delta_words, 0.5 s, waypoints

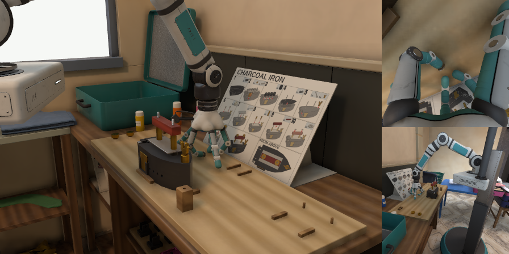R 47 407 1049, 0 100 0, 86 0 52, 31, tips 0 -23 132, 113 -37 129, 14 19 133, -14 19 133, -113 -37 129. Base. Camera 428, 0 29 96, 100 1 0

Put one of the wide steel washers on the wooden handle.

R right 5 up 1 away 3 tipaway 0 open 1i500500500m501500499r500500500l500500500 B500500500
